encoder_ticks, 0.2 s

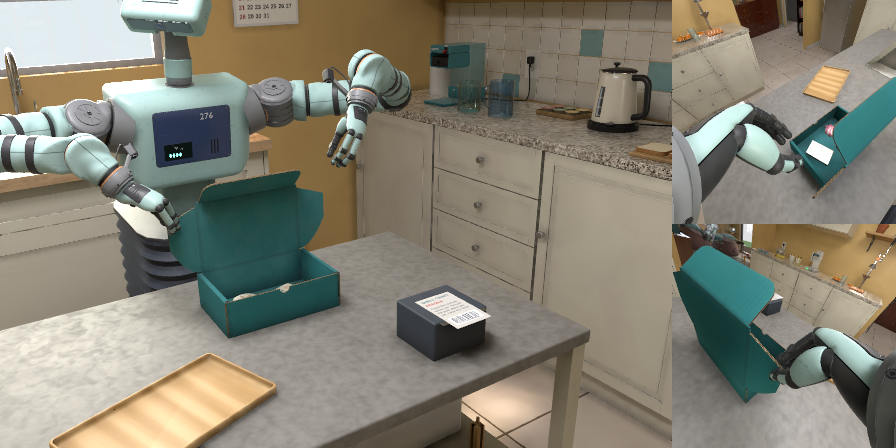R joints 53 89 -45 136 90 -47 71, 403 -163 189, -13 46 -88, 95 31 2, 0, tips 14 33 105, 19 44 106, 3 42 104. L joints 69 77 -38 113 125 -81 76, 462 171 288, -30 -47 -83, -95 24 20, 27, tips 13 -19 105, 17 -58 106, 3 -59 105. Torso joints 240. Base. Camera 1549 -487 605, -80 49 -34, 53 85 -3
2649,3059,1533,3597,3073,1518,2855,0,14,33,105,19,44,106,3,42,104,2833,2927,1619,3339,3472,1124,2909,27,13,-19,105,17,-58,106,3,-59,105,240,0,0,2048

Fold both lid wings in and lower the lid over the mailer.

2651,3058,1533,3596,3075,1516,2854,0,14,49,98,16,30,100,3,41,102,2692,2985,1721,3423,3404,1230,2807,26,12,-20,105,17,-58,106,3,-58,105,239,0,0,2048
